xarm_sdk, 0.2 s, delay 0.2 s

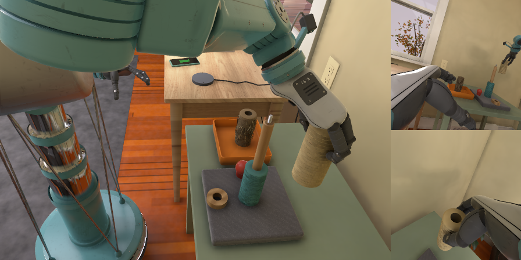R 426 -559 368, 42 -3 -91, -6 -100 0, 48, tips 15 15 124, 22 78 125, 4 78 125. L 273 66 156, 5 -93 -36, -93 9 -36, 96, tips 15 12 123, 21 -106 124, 4 -106 125. Base. Camera 57 -758 674, 39 66 -64, 88 -48 4
right.set_servo_cartesian([426.2, -559.2, 368.0, 179.8, -24.9, -3.3])
right.set_gripper_position(427)
right.move_thumb(15.2, 14.9, 124.5)
right.move_index(21.9, 78.2, 125.3)
right.move_middle(3.7, 78.0, 125.0)
left.set_servo_cartesian([273.2, 65.8, 156.1, -135.3, -59.3, -136.1])
left.set_gripper_position(850)
left.move_thumb(15.1, 11.9, 123.1)
left.move_index(21.2, -105.6, 124.3)
left.move_middle(4.1, -106.1, 125.3)
base.move(0.0, 0.0, 0.0)

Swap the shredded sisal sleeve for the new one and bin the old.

right.set_servo_cartesian([436.2, -477.9, 428.0, 179.9, -25.3, 12.0])
right.set_gripper_position(299)
right.move_thumb(19.1, 53.0, 113.2)
right.move_index(20.8, 53.0, 119.3)
right.move_middle(4.1, 63.3, 121.2)
left.set_servo_cartesian([273.2, 66.0, 156.1, -135.3, -59.2, -136.1])
